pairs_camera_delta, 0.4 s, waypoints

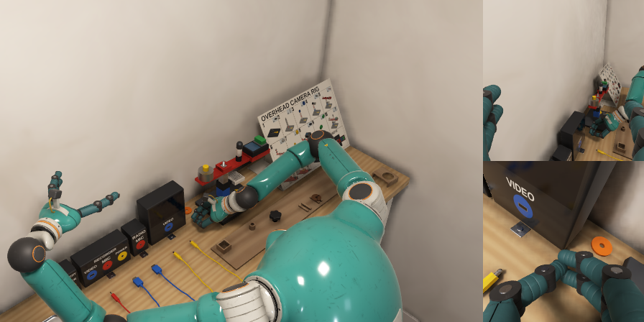R -152 197 1761, -72 35 60, 14 -77 62, 0, tips 0 -5 144, 12 2 146, -12 3 146. L -376 65 1237, 27 -54 80, 95 27 -13, 126, tips 0 75 145, 12 -74 147, -12 -74 147. Base. Camera 1297, 2 -78 -62

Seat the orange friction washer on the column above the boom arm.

R: position x=-12 y=-11 z=+32 rotation rx=+4.4 ry=-4.1 rz=-1.4 grip=+1 thumb thumb_x=+0 thumb_y=+1 thumb_z=+0 index index_x=+0 index_y=-1 index_z=+0 middle middle_x=+0 middle_y=-1 middle_z=+0 | L: position x=+0 y=+0 z=+0 | base forward=+0 left=+0 turn_left=+0.0
